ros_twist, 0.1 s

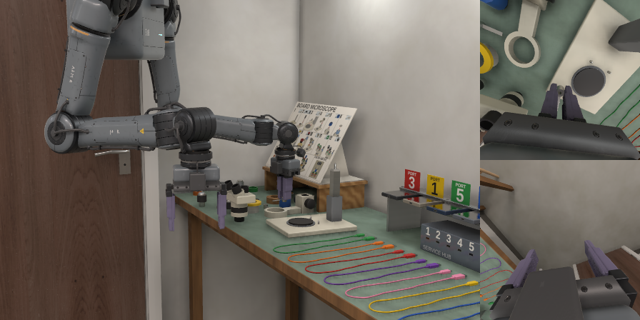R 269 -380 194, 0 0 -100, -96 -27 0, 94. L 423 343 97, -1 1 -100, 70 -71 -1, 15. Base. Camera 505 -1591 528, -12 98 -16, 99 12 0

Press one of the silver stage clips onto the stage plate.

right_twist: {linear: {x: 0.000, y: 0.000, z: 0.000}, angular: {x: 0.00, y: 0.00, z: 0.00}}
right_gripper: {position: 0.094}
left_twist: {linear: {x: 0.154, y: -0.017, z: -0.048}, angular: {x: -0.03, y: 0.03, z: -0.66}}
left_gripper: {position: 0.000}
cmd_vel: {linear: {x: 0.000, y: 0.000}, angular: {z: 0.00}}
